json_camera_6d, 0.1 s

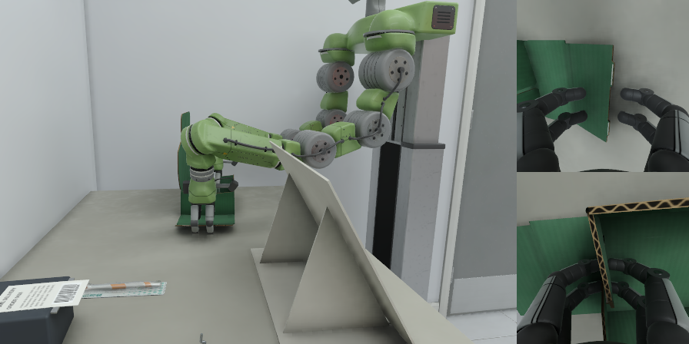R -167 81 1411, -3 98 19, 2 19 -98, 0, tips 18 -1 135, 18 12 135, -18 7 136, -18 -7 136. L -146 145 1018, -3 89 45, 7 46 -89, 43, tips 19 30 131, 18 -30 130, -18 -29 130, -18 29 130. Base. Camera 364, 1 -98 -20
{"right": {"position": [-0.167, 0.081, 1.411], "rotation": [0.999, 0.030, 0.022, 0.016, 0.192, -0.981], "gripper": 0.000, "thumb": [0.018, -0.001, 0.135], "index": [0.018, 0.012, 0.135], "middle": [-0.018, 0.007, 0.136], "ring": [-0.018, -0.007, 0.136]}, "left": {"position": [-0.146, 0.145, 1.018], "rotation": [0.997, -0.001, 0.073, 0.065, 0.455, -0.888], "gripper": 0.043, "thumb": [0.019, 0.030, 0.131], "index": [0.018, -0.030, 0.130], "middle": [-0.018, -0.029, 0.130], "ring": [-0.018, 0.029, 0.130]}, "base": [0.000, 0.000, 0.000]}

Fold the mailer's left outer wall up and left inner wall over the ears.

{"right": {"position": [-0.163, 0.100, 1.417], "rotation": [1.000, 0.014, 0.018, 0.015, 0.200, -0.980], "gripper": 0.000, "thumb": [0.018, 0.007, 0.130], "index": [0.018, 0.005, 0.136], "middle": [-0.018, -0.001, 0.133], "ring": [-0.018, 0.002, 0.133]}, "left": {"position": [-0.147, 0.146, 1.019], "rotation": [0.997, -0.003, 0.073, 0.066, 0.454, -0.888], "gripper": 0.043, "thumb": [0.019, 0.029, 0.131], "index": [0.018, -0.030, 0.130], "middle": [-0.018, -0.030, 0.130], "ring": [-0.018, 0.030, 0.131]}, "base": [0.000, 0.000, -0.001]}
